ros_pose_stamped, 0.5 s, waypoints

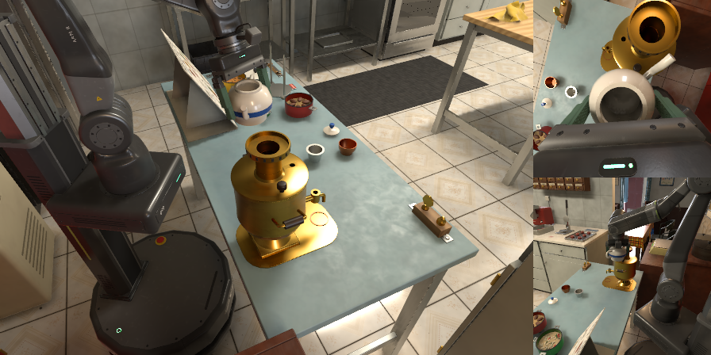R 411 39 323, 25 -19 -95, -59 -81 0, 105. Camera 567 -629 722, -14 72 -68, 99 15 -4
pose: {position: {x: 0.4109, y: 0.0386, z: 0.3231}, orientation: {x: 0.939, y: -0.306, z: 0.152, w: 0.051}}
gripper: {position: 0.1052}

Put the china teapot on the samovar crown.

pose: {position: {x: 0.4455, y: -0.0517, z: 0.3786}, orientation: {x: 0.974, y: -0.158, z: 0.160, w: 0.029}}
gripper: {position: 0.0938}
